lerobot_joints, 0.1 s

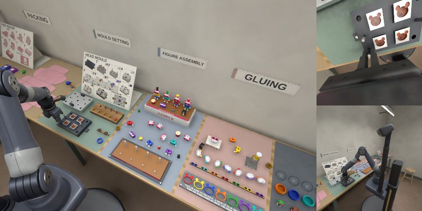R joints -43 44 89 0 48 45, 391 314 857, -1 0 -100, -3 -100 0, 11. Torso joints 491. Base. Camera 48 -525 1736, 61 29 -74, 43 -90 0
{"j1.pos": -43.3, "j2.pos": 43.5, "j3.pos": 89.1, "j4.pos": 0.3, "j5.pos": 47.6, "j6.pos": 44.7, "grip.pos": 10, "t1.pos": 491.2, "forward.pos": 0.0, "left.pos": 0.0, "turn_left.pos": 0.0}

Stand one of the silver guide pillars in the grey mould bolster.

{"j1.pos": -43.4, "j2.pos": 43.4, "j3.pos": 89.2, "j4.pos": 0.3, "j5.pos": 47.6, "j6.pos": 44.8, "grip.pos": 0, "t1.pos": 491.0, "forward.pos": 0.0, "left.pos": 0.0, "turn_left.pos": 0.0}
